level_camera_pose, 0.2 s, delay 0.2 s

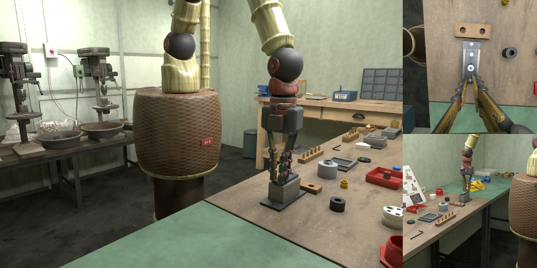R 201 268 659, 0 100 -1, 77 -1 -64, 14. Base. Camera 1174, 0 23 97, 100 1 0
R550567415500600499577499436014 B500500500

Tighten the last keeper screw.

R551567415500600499595500470007
